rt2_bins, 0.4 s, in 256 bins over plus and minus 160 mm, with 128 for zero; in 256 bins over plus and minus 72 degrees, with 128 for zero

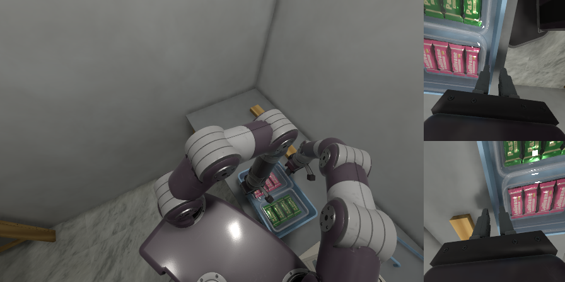R 534 -68 109, 2 -1 -100, -87 50 -2, 23. L 317 54 108, -1 0 -100, -87 50 1, 23. Base. Camera 0 40 937, 45 33 -83, 58 -81 0

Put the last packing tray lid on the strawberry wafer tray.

0 134 140 111 128 128 129 190 134 139 111 128 128 129 189 128 128 128
